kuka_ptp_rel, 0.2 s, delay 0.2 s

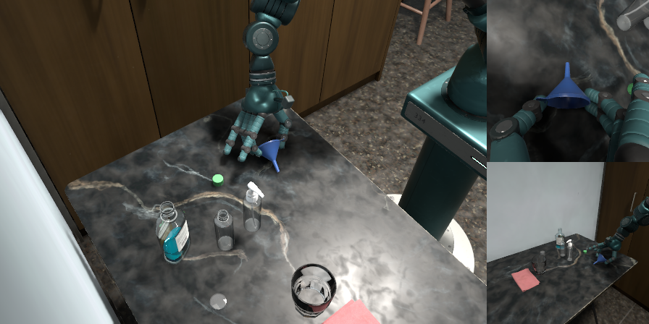R joints 42 47 110 -35 27 -25, 508 -204 31, 25 47 -85, 97 -10 23, 52, tips 0 -38 144, 35 90 139, 12 31 146, -12 33 147, -35 90 139. Camera 960 374 862, -35 -53 -77, -82 57 -2

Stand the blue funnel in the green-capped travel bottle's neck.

PTP_REL {A1 -1.25, A2 -2.82, A3 -1.69, A4 0.57, A5 2.53, A6 0.94}
GRIP(37.0)
